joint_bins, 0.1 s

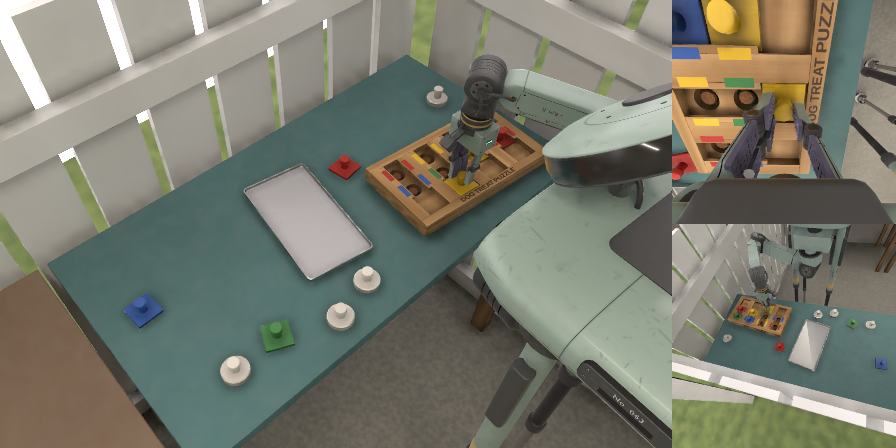R joints 99 103 -69 128 -67 98 -57, 519 -189 71, 0 0 -100, -100 1 0, 21. Torso joints 568. Base. Camera -24 569 996, 50 -38 -78, -61 -80 0

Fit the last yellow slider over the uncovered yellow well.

126 128 127 127 127 127 128 33 128 128 128 128
